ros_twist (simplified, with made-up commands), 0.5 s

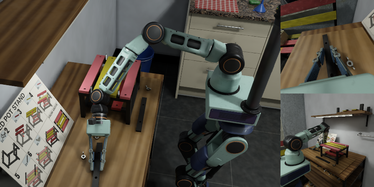R 522 446 31, -14 80 -59, 98 18 0, 24. Base. Camera 279 1202 1064, 9 -77 -64, -99 -16 5

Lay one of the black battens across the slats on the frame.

twist: {linear: {x: 0.005, y: -0.030, z: 0.071}, angular: {x: 0.00, y: 0.00, z: -0.09}}
gripper: {position: 0.013}
cmd_vel: {linear: {x: 0.000, y: 0.000}, angular: {z: 0.000}}
